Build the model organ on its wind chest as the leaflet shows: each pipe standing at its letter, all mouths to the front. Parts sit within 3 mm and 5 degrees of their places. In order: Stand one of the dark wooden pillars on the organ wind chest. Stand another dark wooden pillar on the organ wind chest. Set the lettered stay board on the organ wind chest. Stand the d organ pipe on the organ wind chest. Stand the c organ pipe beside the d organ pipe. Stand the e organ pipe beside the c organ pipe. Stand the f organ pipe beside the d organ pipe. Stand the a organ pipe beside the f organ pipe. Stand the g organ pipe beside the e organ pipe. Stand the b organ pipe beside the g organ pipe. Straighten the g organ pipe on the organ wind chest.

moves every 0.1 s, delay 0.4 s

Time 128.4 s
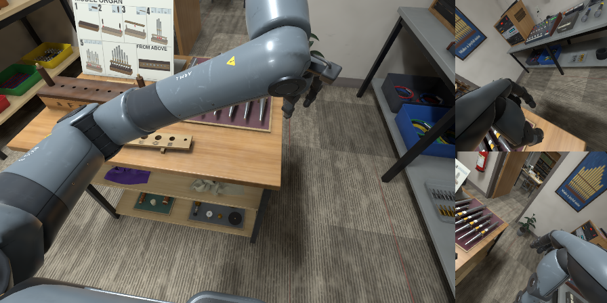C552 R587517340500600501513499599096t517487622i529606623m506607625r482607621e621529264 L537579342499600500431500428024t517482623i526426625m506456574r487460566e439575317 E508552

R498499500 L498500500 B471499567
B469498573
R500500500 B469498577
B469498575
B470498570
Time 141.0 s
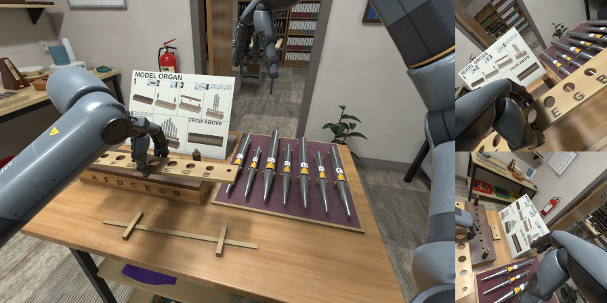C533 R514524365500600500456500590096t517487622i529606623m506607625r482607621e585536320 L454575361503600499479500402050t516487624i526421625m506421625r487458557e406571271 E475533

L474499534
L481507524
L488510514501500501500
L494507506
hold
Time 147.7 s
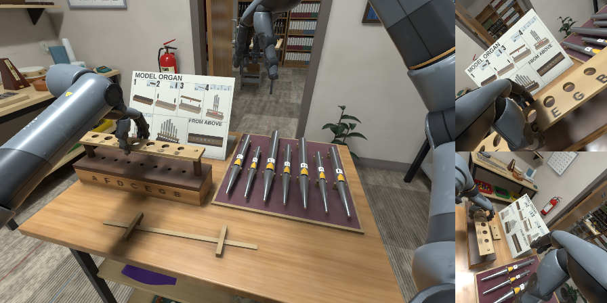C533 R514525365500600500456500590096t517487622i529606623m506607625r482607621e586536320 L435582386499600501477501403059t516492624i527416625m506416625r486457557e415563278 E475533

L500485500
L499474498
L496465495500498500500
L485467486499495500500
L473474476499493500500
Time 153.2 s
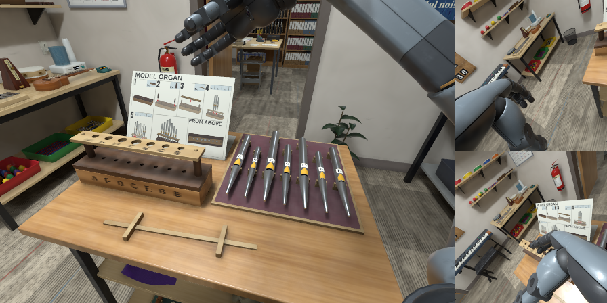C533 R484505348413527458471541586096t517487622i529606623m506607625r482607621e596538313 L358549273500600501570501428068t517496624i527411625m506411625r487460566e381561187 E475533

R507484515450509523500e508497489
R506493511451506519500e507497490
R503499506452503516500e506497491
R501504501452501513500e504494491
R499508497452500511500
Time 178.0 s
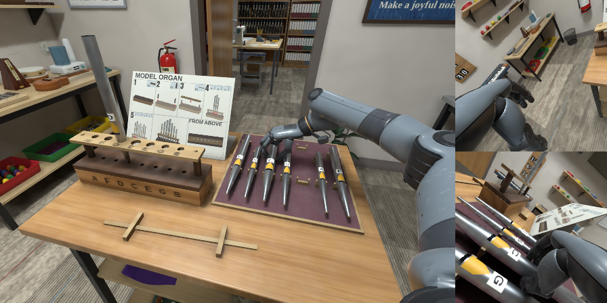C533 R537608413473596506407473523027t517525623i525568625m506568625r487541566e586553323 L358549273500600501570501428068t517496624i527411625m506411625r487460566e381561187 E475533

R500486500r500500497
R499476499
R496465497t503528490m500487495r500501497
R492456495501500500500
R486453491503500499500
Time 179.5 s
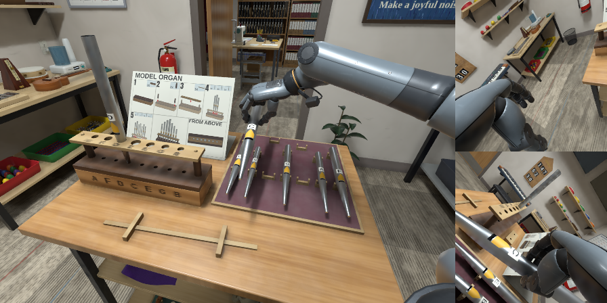C533 R515565399479592534404474512024t516526623i525567625m506567625r486542556e598536309 L358549273500600500570500428068t517496624i527411625m506411625r487460566e381561187 E475533

R458472476518499496500
R457473477518499496500
R457473478519499497500
R456475478519499497500
R457475478519500497500
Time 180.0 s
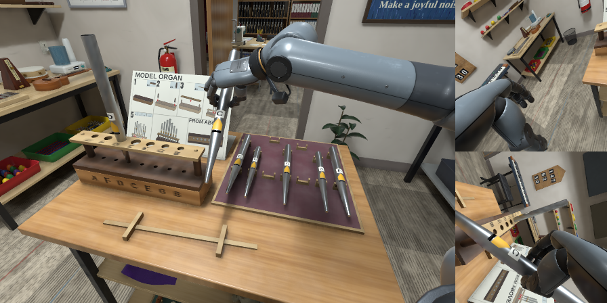C533 R492548386485577562402478503024t516526623i525567625m506567625r486542556e596532310 L358549273500600500570501428068t517496624i527411625m506411625r487460566e381561187 E475533

R457476479520500497500e468496521
R456477480520499496500
R455477481519499496500
R455479483519500497500
R455480488519500497500
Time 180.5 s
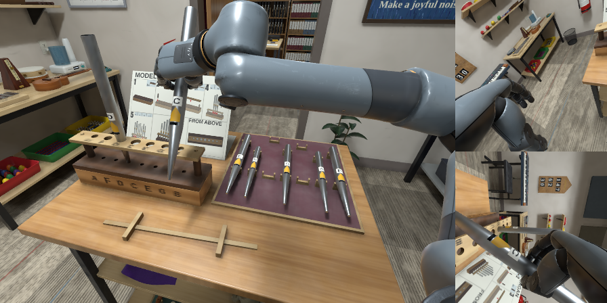C533 R466533373489549587401486495024t516526623i525567625m506567625r486542556e582532321 L358549273500600500570501428068t517496624i527411625m506411625r487460566e381561187 E475533

R456483495519500496500e455494509
R464490505517499496500
R475497517514499497500
R488503527510499498500
R500508531505499499500
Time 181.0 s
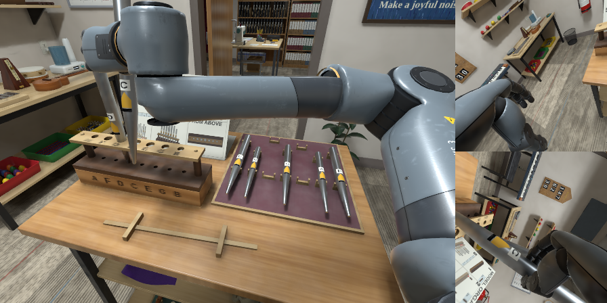C533 R444521366491519598401494492024t516526623i525567625m506567624r486542556e557530329 L358549273500600500570501428068t517496624i527411625m506411625r487460566e381561187 E475533

R506509526502500500500
R505506517501500500500
R503503509
hold
hold
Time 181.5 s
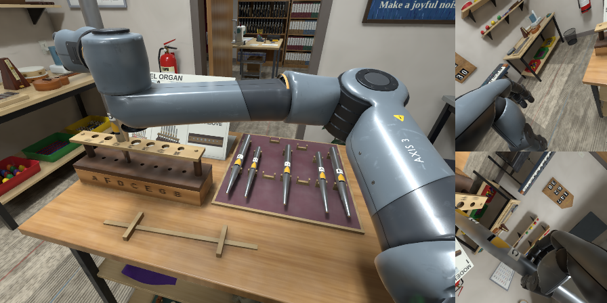C533 R435521377491501600400499491024t516526623i525567625m506567625r486542556e551534331 L358549273500600500570501428068t517496624i527411625m506411625r487460566e381561187 E475533

hold
R501504502501501501500
R500509504502502502500
R500518504
R500526503
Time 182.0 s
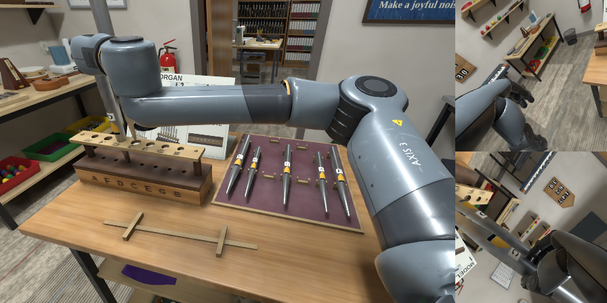C533 R436522381490500600400499490024t516526623i525567625m506567624r486542556e552535332 L358549273500600501570501428068t517496624i527411625m506411625r487460566e381561187 E475533

R500531503e501514503
R500531502e500512502
R500526501499500500500
R500520501
R500509500
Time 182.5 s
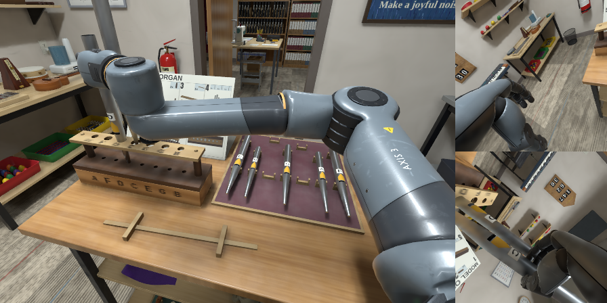C533 R436532383492498600400498492024t516526623i525567625m506567624r486542556e552542333 L358549273500600501570501428068t517496624i527411625m506411625r487460566e381561187 E475533

hold
hold
hold
R500500500
R500501500
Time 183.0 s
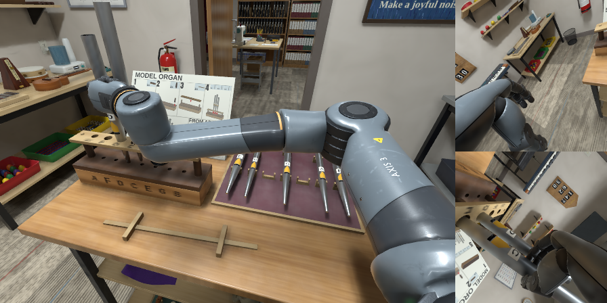C533 R436543384492499600400498492024t516526623i525567625m506567624r486542556e552546334 L358549273500600500570501428068t517496624i527411625m506411625r487460566e381561187 E475533

R500503501499501500500
R500504501
R500504501
R500504500
R500504500
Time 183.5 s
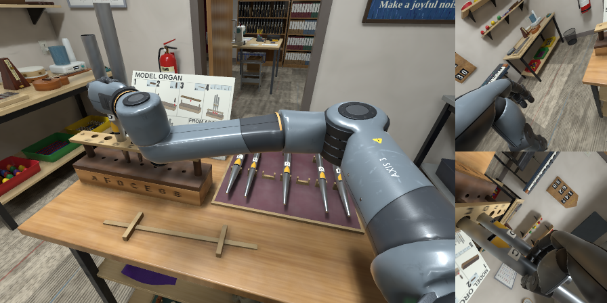C533 R435543384493500600400498493024t516526623i525567625m506567624r486542556e552546334 L358549273500600501570501428068t517496624i527411625m506411625r487460566e381561187 E475533

R500504500
R500504500
R500505499
R500505499
R500505500
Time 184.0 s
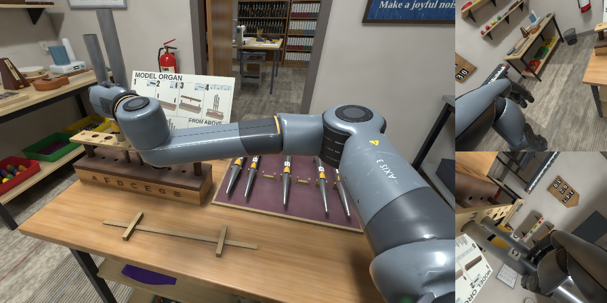C533 R435546384493500600400498493024t516526623i525567625m506567624r486542556e551547334 L358549273500600501570501428068t517496624i527411625m506411625r487460566e381561187 E475533

R500504500
R500503500499500499500t504527490
R500502500
hold
R500500499
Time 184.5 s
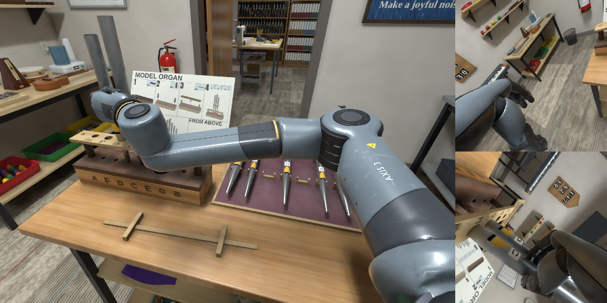C533 R435549384493500600400498493024t516526623i525567625m506567624r486542556e551549334 L358549273500600501570501428068t517496624i527411625m506411625r487460566e381561187 E475533

hold
hold
hold
hold
R500500501
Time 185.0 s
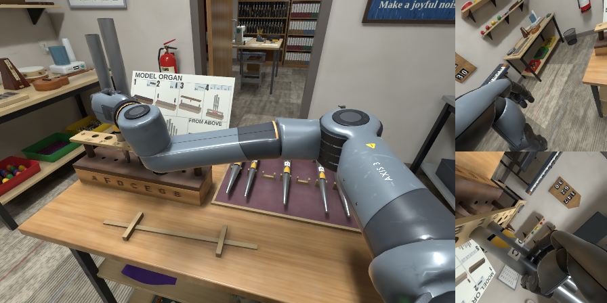C533 R435550384493501600400499493024t517526623i525567625m506567624r486542556e551549334 L358549273500600501570501428068t517496624i527411625m506411625r487460566e381561187 E475533

hold
R499500501
R499500501499500500500
hold
hold
hold
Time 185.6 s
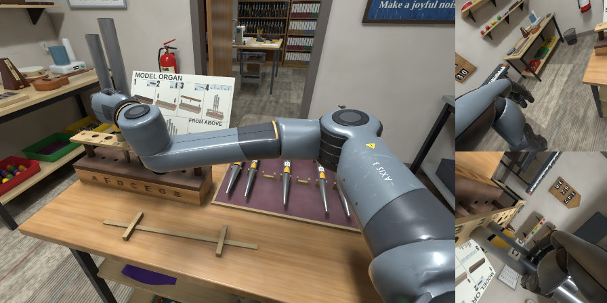C533 R435550385493501600400499493024t517526623i525567625m506567624r486542556e551549334 L358549273500600501570501428068t517496624i527411625m506411625r487460566e381561187 E475533

Rt503521494i499489497m500490496
Rt501507499i500496499m500496499
Rt500499500i500501500m500501500
Rt500499500
Rt500499500i500502500m500502500
Rt500499500i500502500m500502500
Rt500496500i501506500m500505500r500499502
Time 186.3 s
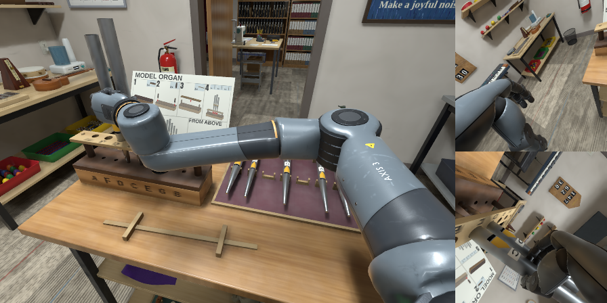C533 R435550385493502600400499493026t517525624i525567625m506567625r486542556e551549334 L358549273500600501570501428068t517496624i527411625m506411625r487460566e381561187 E475533

Ri500504500r500499505
Rt500498500r500499505
Rr500499506
Rr500499505
Rr500499504
Rr500500503
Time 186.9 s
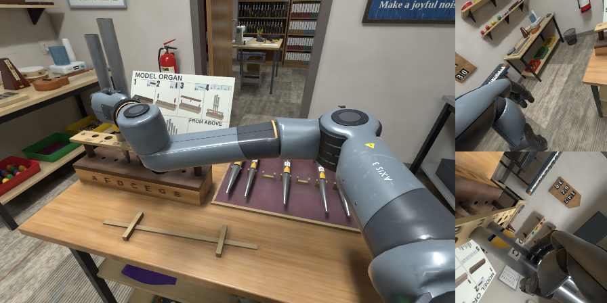C533 R435550385493502600400499493037t516520624i526573625m506573625r487541560e551549334 L358549273500600501570501428068t517496624i527411625m506411625r487460566e381561187 E475533

R501500500
hold
R501500500
hold
hold
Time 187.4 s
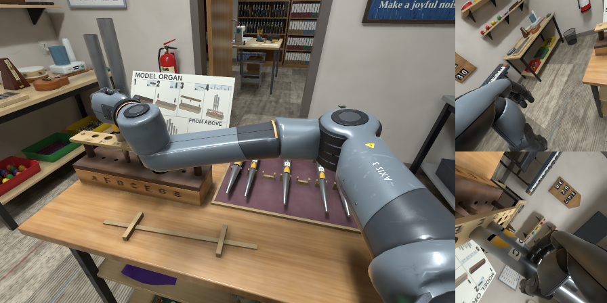C533 R435550385493502600400499493037t516520623i526573625m506574625r487540566e551549334 L358549273500600501570501428068t517496624i527411625m506411625r487460566e381561187 E475533

hold
hold
hold
hold
hold
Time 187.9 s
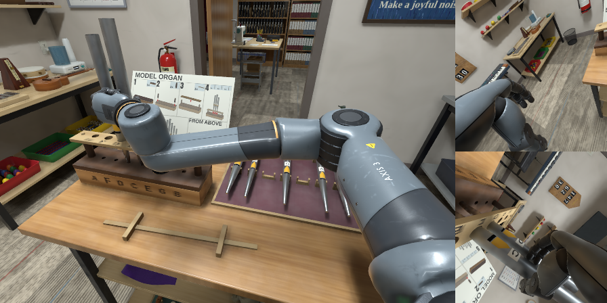C533 R435550385493502600400499493037t516520623i526573625m506574625r487541567e551549334 L358549273500600501570501428068t517496624i527411625m506411625r487460566e381561187 E475533

hold
hold
R501499498
R501499496
R500500494
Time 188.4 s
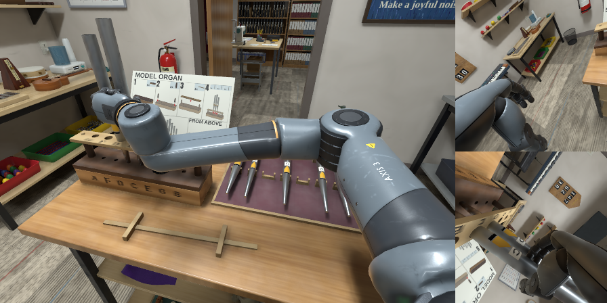C533 R435550385493502600400499493037t516520623i526573625m506574625r487541567e551549334 L358549273500600501570501428068t517496624i527411625m506411625r487460566e381561187 E475533

R500500492
R501500489
R502499484e501494499
R506496479497500501500
R512491476493500502500
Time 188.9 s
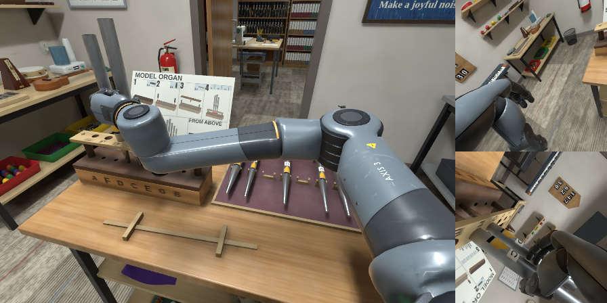C533 R435550382493502600400499493037t516520623i526573625m506574625r487541567e551549334 L358549273500600501570501428068t517496624i527411625m506411625r487460566e381561187 E475533

R524487484488500503500
R535484496484499503500
R543488509482498503500
R547494519481499503500
R548503524480499503500e545486478
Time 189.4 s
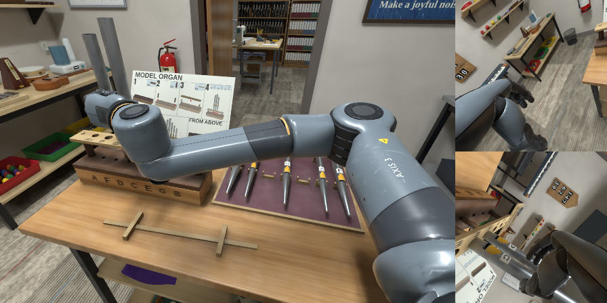C533 R441546372493512599400495493037t516520623i526573625m506574625r487541567e558544333 L358549273500600501570500428068t517496624i527411625m506411625r487460566e381561187 E475533

R547510524481498503500
R545515524481499502500
R543520523481499502500
R540523522481500504500
R538525521481501504500
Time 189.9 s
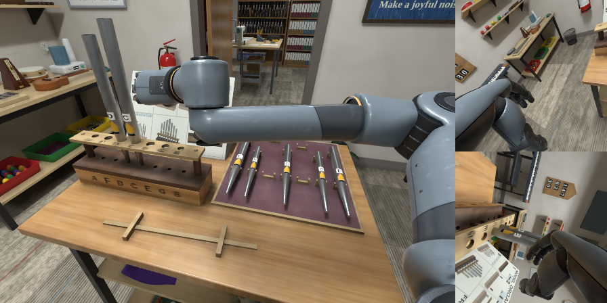C533 R466547381488545588401488492037t516520623i526573625m506574625r487541567e582538323 L358549273500600501570501428068t517496624i527411625m506411625r487460566e381561187 E475533

R536526520481501504500
R534526519481502505500
R533527518481502505500
R531528518482502506500
R530529517482502506500
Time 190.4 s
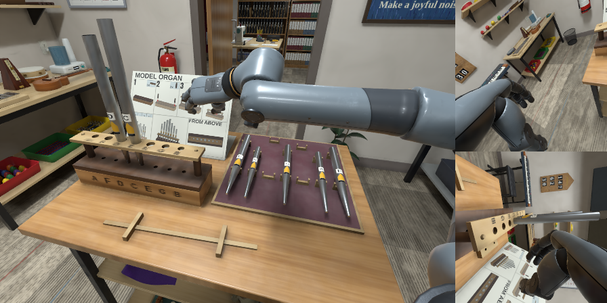C533 R487560393484572567402480498037t516520623i526573625m506574625r487541567e593536314 L358549273500600501570501428068t517496624i527411625m506411625r487460566e381561187 E475533

R529530517481502506500
R527530517482502506500
R525532517482502506500
R522534516482501506500e487515514
R518535515483501505500e483517517
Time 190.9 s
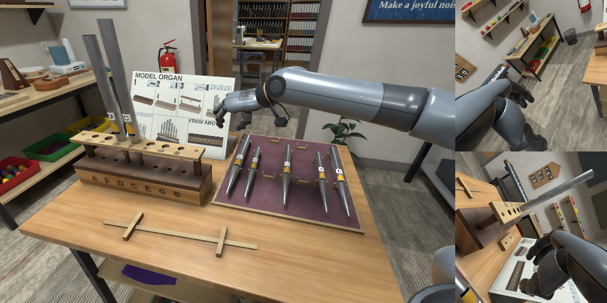C533 R506578403476590536405470511037t516520623i526573625m506574625r487541567e594539315 L358549273500600501570501428068t517496624i527411625m506411625r487460566e381561187 E475533

R511528511487501504500e485516514
R505519507492500502500e488511509
R502509503497500501500
hold
hold
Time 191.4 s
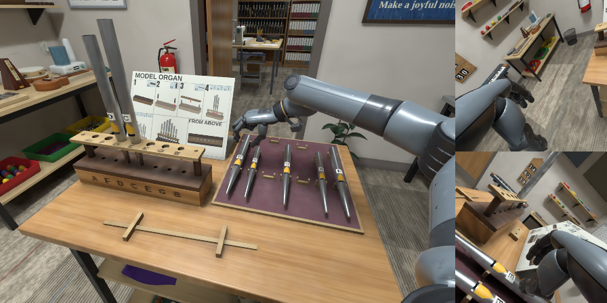C533 R514595410467594510409466522037t516520623i526573625m506574625r487541567e587548322 L358549273500600501570501428068t517496624i527411625m506411625r487460566e381561187 E475533

hold
hold
hold
R500500500
hold
hold
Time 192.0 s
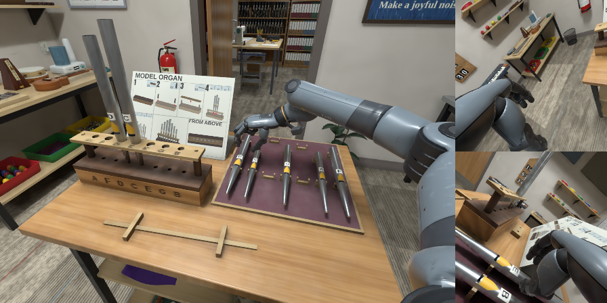C533 R515597411467594509409466523037t516520623i526573625m506574625r487541567e586550323 L358549273500600501570501428068t517496624i527411625m506411625r487460566e381561187 E475533

R498506501t500501500i500498500m500499500
R495513502499500500500t501508499i500495499m500496499r500500499
R492519502t500502500i500497500m500498500r500499500
R491522502t501505499i500496499m500497499
R493520501500499500500t501513497i499492498m500493498r500500498
R496515501t500501500i500499500m500499500r500501500
R497508500t499496501i500503501m500501501r500500501
Rt499492502i500504501
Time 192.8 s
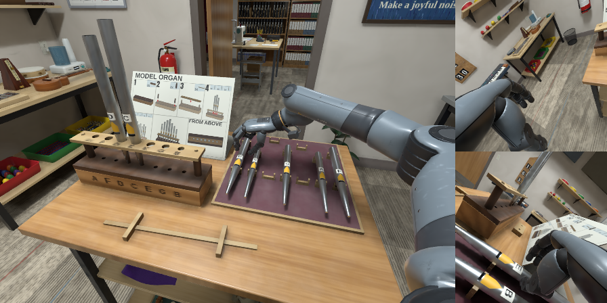C533 R511604412467594507409466523029t517525623i526570625m506571624r487540567e583553325 L358549273500600501570501428068t517496624i527411625m506411625r487460566e381561187 E475533

Ri500502500
Rt500497500
Rt500503500i500497500m500498500
Rt500506500i500495500m500495500
Rt500505500
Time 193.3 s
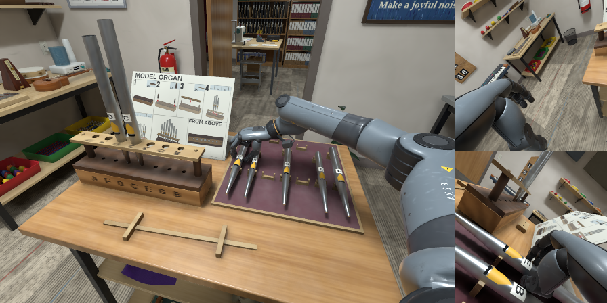C533 R510609412467594507409466522029t517525623i526570625m506570624r487540567e582556326 L358549273500600501570501428068t517496624i527411625m506411625r487460566e381561187 E475533

Rt500499500i500495500m500495500
Rt501505499i500497499m500498499r500500499
Rt502517495i499493498m500494497r500500498
Rt503527491i499489496m500490495r500500497
Rt503529489i499487496m500488495r500500497
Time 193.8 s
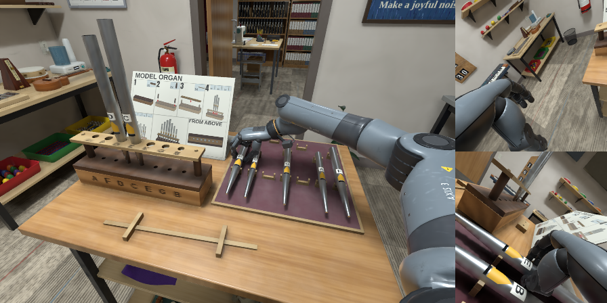C533 R510609412467594507409466522023t516526624i525566625m506566625r487540567e581556326 L358549273500600501570501428068t517496624i527411625m506411625r487460566e381561187 E475533

R500498500i499486496m500487495r500500497
R500494500t503527490r500500497
R500488500r500500497
R500477499501500499500r500500497
R500464497503500499500e507480495
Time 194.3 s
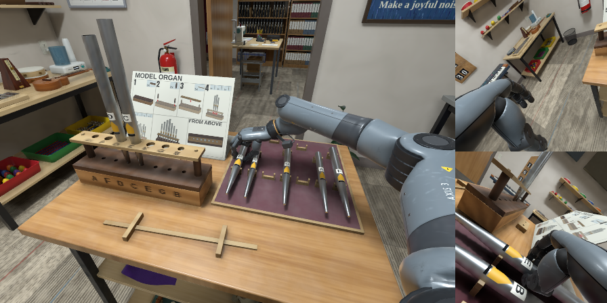C533 R510609412467594507409466522020t516529623i525565624m506566624r487540563e581556326 L358549273500600501570501428068t517496624i527411625m506411625r487460566e381561187 E475533

R500455492508501498500r500501497
R500450487513502496500
R499449482516502494500
R497450480517502494500t504527490r500501499
R493451479517502494500
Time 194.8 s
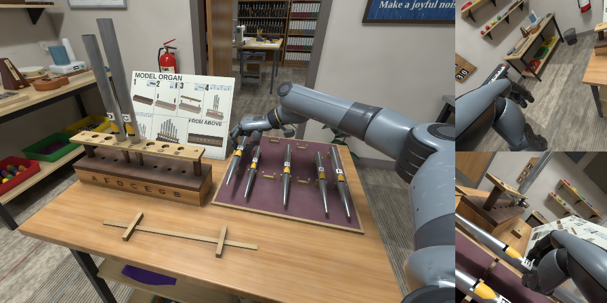C533 R510591410470594516408467520020t516529623i525565625m506566624r487541558e586548323 L358549273500600500570500428068t517496624i527411625m506411625r487460566e381561187 E475533

R489451479517503493500
R485452478517503493500r500501499
R482454478517502493500
R478456478517502493500
R474459478518502494500
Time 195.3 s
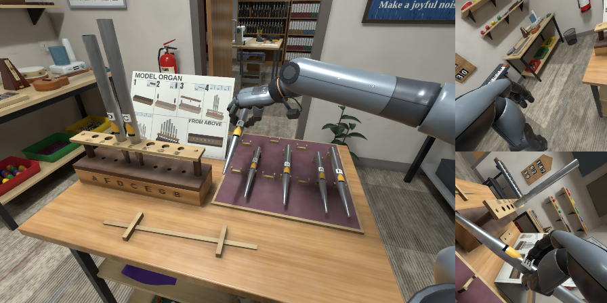C533 R507564400483587547405473515020t516529623i525565625m506565624r487542557e597536310 L358549273500600500570500428068t517496624i527411625m506411625r487460566e381561187 E475533

R470462478518501494500e493494505
R467465478518500493500e488493510
R463468477518500493500e483494515
R461473477518500494500
R459476478518499494500
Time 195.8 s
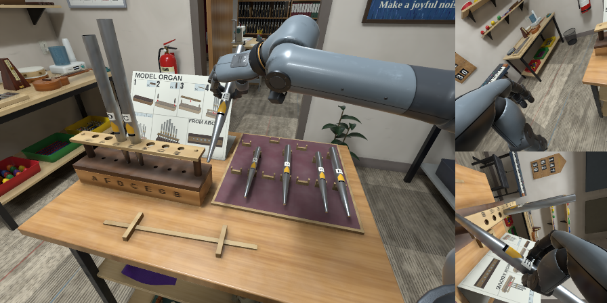C533 R496543389493570571403479511020t516529623i525565625m506565624r486543556e598532308 L358549273500600500570501428068t517496624i527411625m506411625r487460566e381561187 E475533

R457480478518499494500
R456485477518498494500
R454489477519498494500e462498521
R453494479519499494500e457498520
R453498482518499495500e455498517
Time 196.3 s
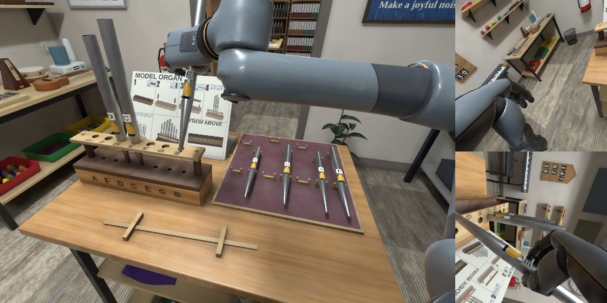C533 R475527377500542591401488505020t516529623i525565625m506565624r486543556e585530319 L358549273500600501570501428068t517496624i527411625m506411625r487460566e381561187 E475533

R458505492517499495500
R468511505515500496500
R485514519510500497500
R499513527
R505509523502499500500
